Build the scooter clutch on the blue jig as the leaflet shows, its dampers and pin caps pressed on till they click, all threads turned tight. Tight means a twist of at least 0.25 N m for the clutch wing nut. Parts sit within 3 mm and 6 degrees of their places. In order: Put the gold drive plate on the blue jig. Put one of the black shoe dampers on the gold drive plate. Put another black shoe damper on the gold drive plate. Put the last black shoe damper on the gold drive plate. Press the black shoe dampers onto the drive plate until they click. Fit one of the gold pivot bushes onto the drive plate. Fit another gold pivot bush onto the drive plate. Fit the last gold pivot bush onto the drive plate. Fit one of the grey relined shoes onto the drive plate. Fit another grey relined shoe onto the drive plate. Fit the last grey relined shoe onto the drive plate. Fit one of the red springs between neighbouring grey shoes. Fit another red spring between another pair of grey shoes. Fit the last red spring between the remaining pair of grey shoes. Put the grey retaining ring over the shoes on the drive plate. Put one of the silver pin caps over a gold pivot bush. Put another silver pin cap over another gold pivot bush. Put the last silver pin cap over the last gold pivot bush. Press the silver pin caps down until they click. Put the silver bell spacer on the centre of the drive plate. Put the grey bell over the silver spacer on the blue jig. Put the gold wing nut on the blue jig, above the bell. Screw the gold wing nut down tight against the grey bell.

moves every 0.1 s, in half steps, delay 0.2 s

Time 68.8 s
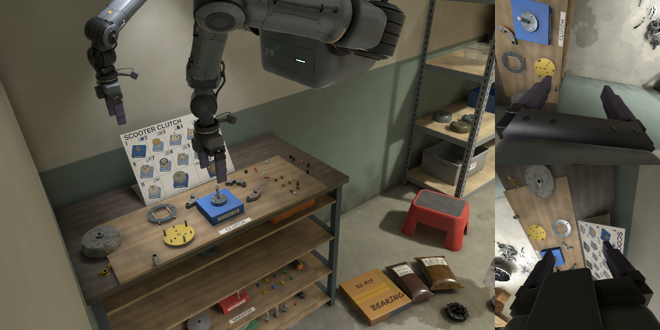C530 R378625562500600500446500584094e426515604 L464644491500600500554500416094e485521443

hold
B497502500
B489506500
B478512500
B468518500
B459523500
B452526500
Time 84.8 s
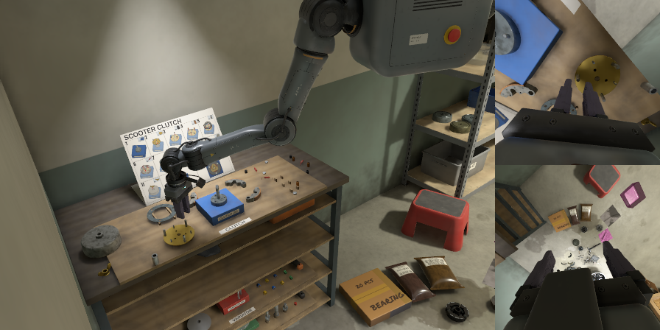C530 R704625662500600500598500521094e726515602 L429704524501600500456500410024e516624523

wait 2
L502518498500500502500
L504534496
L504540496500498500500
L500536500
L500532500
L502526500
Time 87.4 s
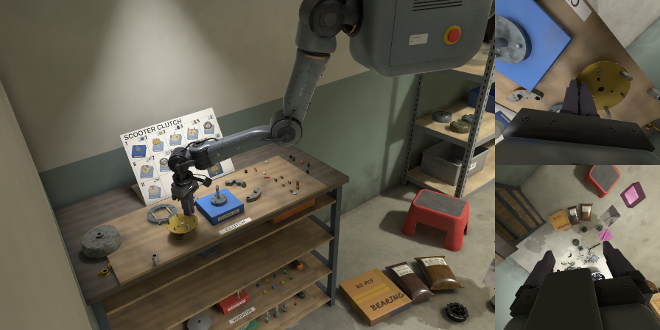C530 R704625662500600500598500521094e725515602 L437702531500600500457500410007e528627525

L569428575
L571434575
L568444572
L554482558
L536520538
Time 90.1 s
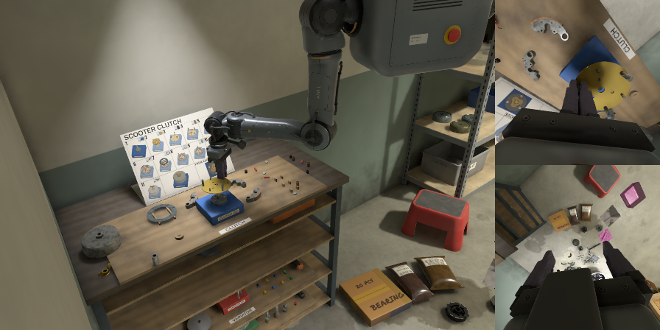C530 R704625662500600500598500521094e725515602 L463688558499600500458499409007e546630522

hold
L498498500
hold
L498494500500500500500
L498488500
L500488500
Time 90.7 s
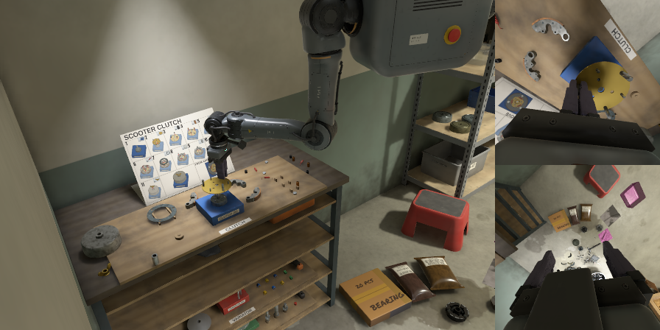C530 R704625662500600500598500521094e726515602 L463688558500600500458500409007e546630522

hold
hold
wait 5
L500502500
L500504500
L500506500
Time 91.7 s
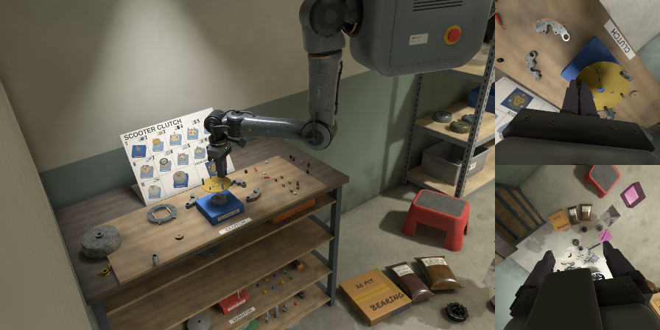C530 R704625662500600500598500521094e726515602 L463687558500600500458500409007e546629522

L498508500
L498510500
L498508500
L500508500
L500510500
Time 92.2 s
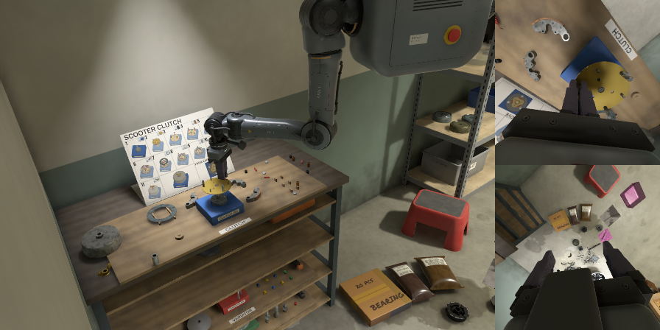C530 R704625662500600500598500521094e726515602 L463690559500600500458500409007e546630523

L500510500
L498508498
L498508498
L500510500
L500510500
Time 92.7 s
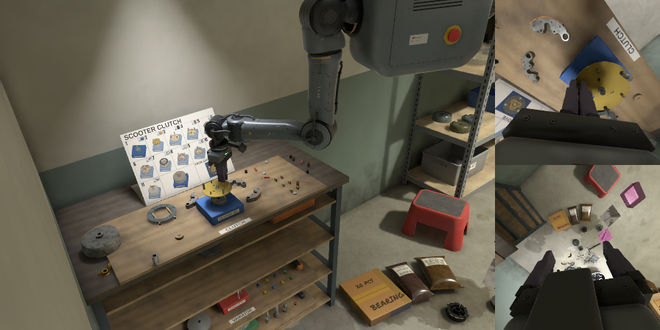C530 R704625662500600500598500521094e726515602 L463693559500600500458500409007e546629523

L500508500
L498508500
L498510500
L500510500
L500508500
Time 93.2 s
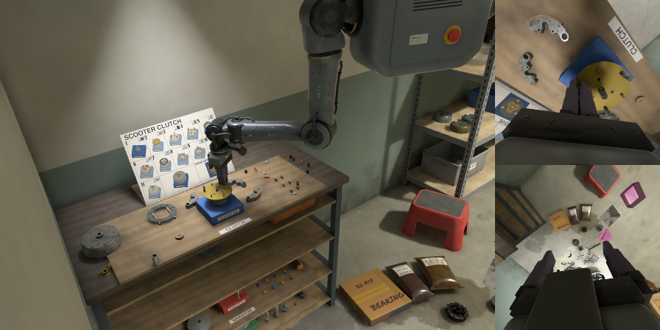C530 R704625662500600500598500521094e726515602 L463696559500600500458500409007e546629524

L500508500
L498508500
L498508500
L500508500
L500510500
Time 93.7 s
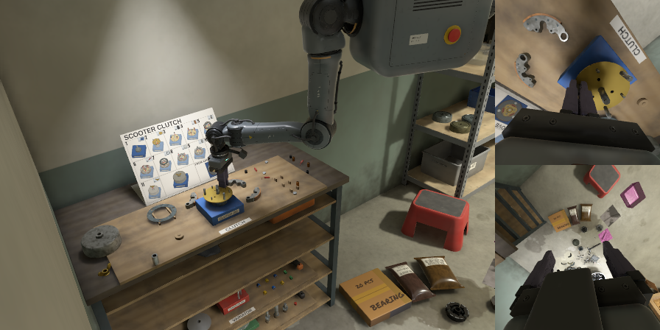C530 R704625662500600500598500521094e726515602 L463699559500600500458500409007e545629524

L500510500
L498508500
L498508500
L500510500
L500510500
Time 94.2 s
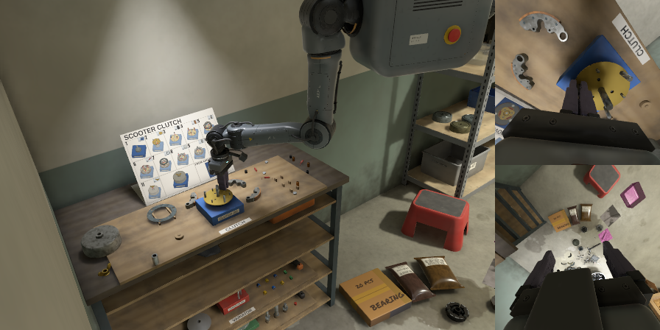C530 R704625662500600500598500521094e726515602 L463702559500600500458500409007e545629525

hold
hold
L500498500
hold
hold
hold
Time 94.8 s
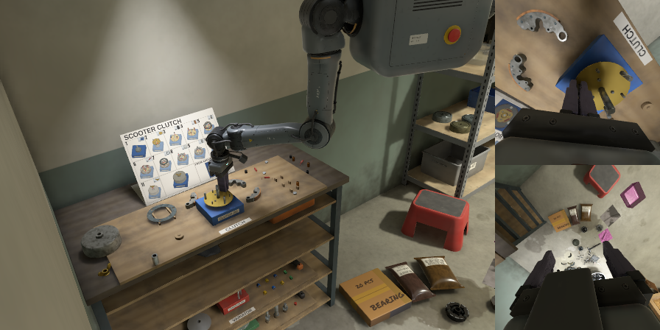C530 R704625662500600500598500521094e726515602 L463703559500600500458500409007e545629525

hold
L500500500500500500511
hold
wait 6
L500482500
L502462504
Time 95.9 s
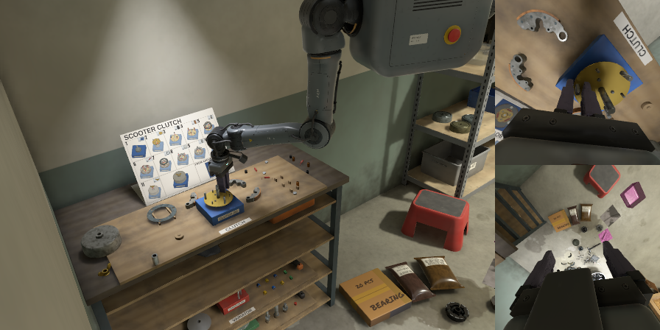C530 R704625662500600500598500521094e726515602 L463703559500600500458500409018e545629525

L510456533500498500500
L520460567500496500508
L530480596500494500500
L535502610500492498500
L539514619500492498500
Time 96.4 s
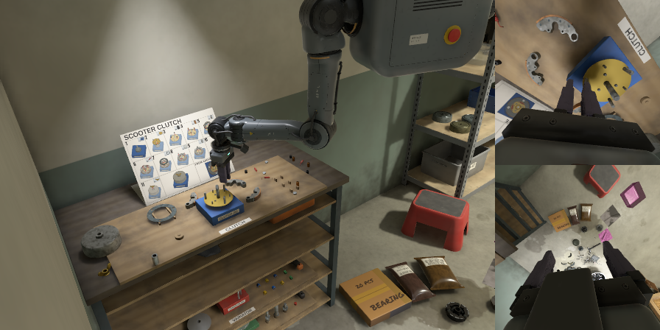C530 R704625662500600500598500521094e725515602 L466694569499600500460500408018e544629525

L536514621500492500500
L537516617500492500500
L535516610502492500500
L528514592502492500500
L522514568500494500500
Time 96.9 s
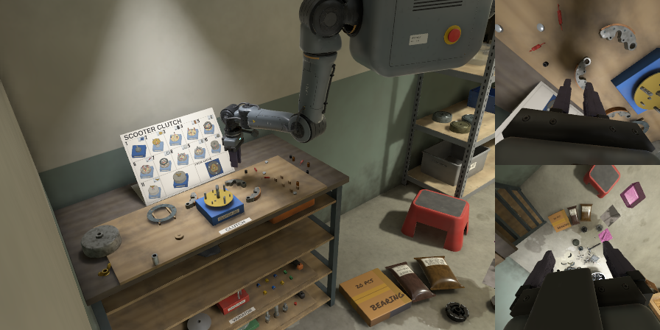C530 R704625662500600500598500521094e725515602 L477698604500600500468500405026e537628539

L515516543
L508514525
L505508510
hold
hold
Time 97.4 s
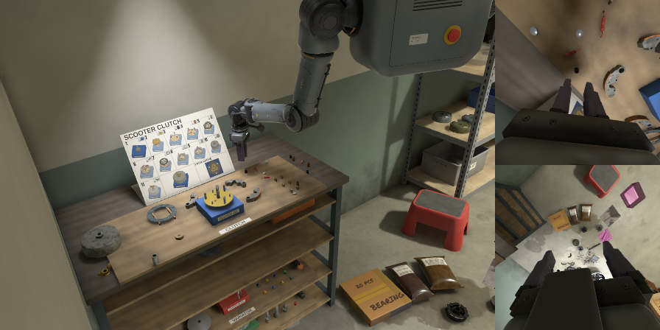C530 R704625662500600500598500521094e725515602 L481702615500600499471499404026e535625547

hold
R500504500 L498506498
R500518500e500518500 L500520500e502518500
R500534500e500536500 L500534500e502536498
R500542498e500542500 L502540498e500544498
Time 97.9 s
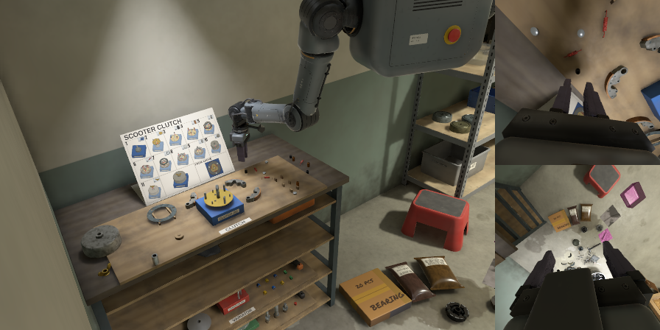C530 R703627662500600500598500521094e725517603 L481704615500600500471500404026e535626547

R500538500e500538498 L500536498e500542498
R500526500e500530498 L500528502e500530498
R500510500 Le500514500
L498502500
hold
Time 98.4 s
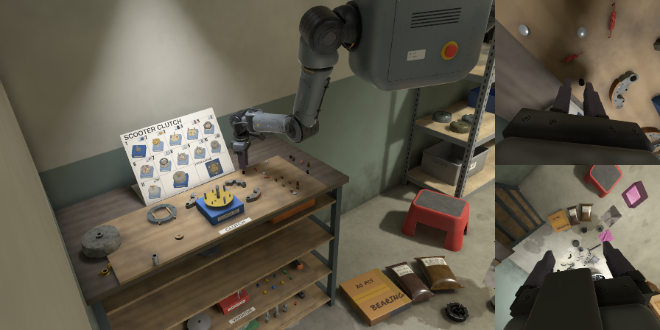C530 R704635662500600500598500521094e726526602 L481712615500600500471500404026e535636547

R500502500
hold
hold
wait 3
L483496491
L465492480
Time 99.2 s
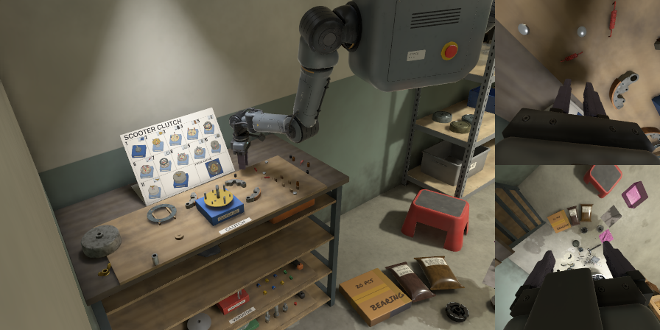C530 R704635662500600500598500521094e726526602 L481712615500600500471500404026e535635547

L454490473
L452494473502500500500
L465504480
L483512489
L494510496
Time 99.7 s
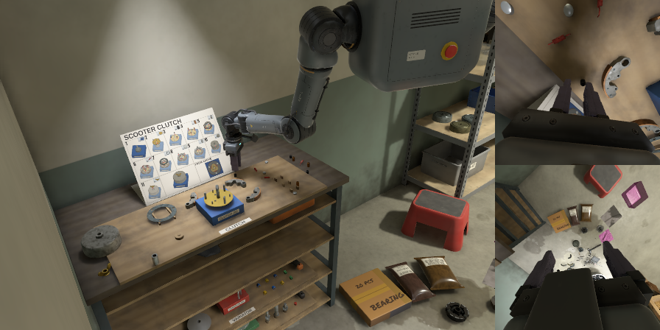C530 R703635662500600500598500521094e726526602 L471710609500600501471501404026e532635546

hold
hold
hold
hold
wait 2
L502514500
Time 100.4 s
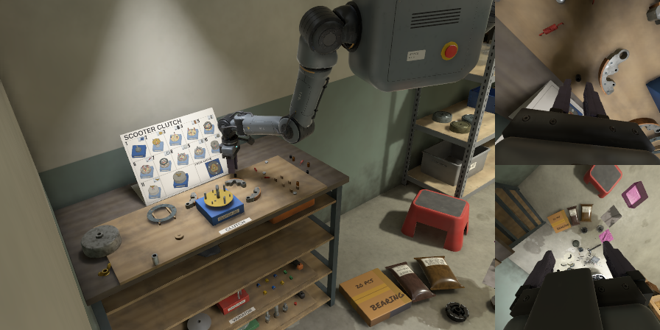C530 R704635662500600500598500521094e726526602 L469712608500600501471501404026e531635546

L502528500498500500500
L502530500
L500524502
hold
L500504500
